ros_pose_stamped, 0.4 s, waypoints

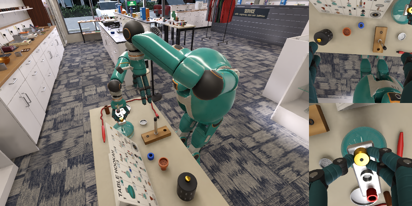R 544 -58 195, 1 -1 -100, 99 -17 1, 17, tips 0 -18 145, 12 18 147, -12 15 146. L 463 171 493, -1 0 -100, 0 -100 0, 126, tips 0 75 145, 12 -74 147, -12 -74 147. Base. Camera 614 698 818, -30 -76 -58, -92 40 -4
right_pose: {position: {x: 0.5441, y: -0.0582, z: 0.1949}, orientation: {x: 0.764, y: 0.645, z: 0.002, w: 0.005}}
right_gripper: {position: 0.0168}
right_thumb: {thumb_x: 0.0000, thumb_y: -0.0176, thumb_z: 0.1450}
right_index: {index_x: 0.0115, index_y: 0.0176, index_z: 0.1466}
right_middle: {middle_x: -0.0115, middle_y: 0.0151, middle_z: 0.1465}
left_pose: {position: {x: 0.4632, y: 0.1705, z: 0.4930}, orientation: {x: 1.000, y: 0.001, z: -0.003, w: 0.001}}
left_gripper: {position: 0.1261}
left_thumb: {thumb_x: 0.0000, thumb_y: 0.0751, thumb_z: 0.1454}
left_index: {index_x: 0.0115, index_y: -0.0740, index_z: 0.1466}
left_middle: {middle_x: -0.0115, middle_y: -0.0740, middle_z: 0.1466}
base: {forward: 0.0000, left: 0.0000, turn_left: 0.000}

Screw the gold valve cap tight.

right_pose: {position: {x: 0.5437, y: -0.0571, z: 0.1955}, orientation: {x: 0.878, y: 0.478, z: 0.006, w: 0.003}}
right_gripper: {position: 0.0017}
right_thumb: {thumb_x: 0.0000, thumb_y: -0.0021, thumb_z: 0.1384}
right_index: {index_x: 0.0115, index_y: 0.0046, index_z: 0.1417}
right_middle: {middle_x: -0.0115, middle_y: 0.0041, middle_z: 0.1424}
left_pose: {position: {x: 0.4630, y: 0.1705, z: 0.4931}, orientation: {x: 1.000, y: 0.001, z: -0.002, w: 0.001}}
base: {forward: 0.0001, left: 0.0001, turn_left: 0.000}
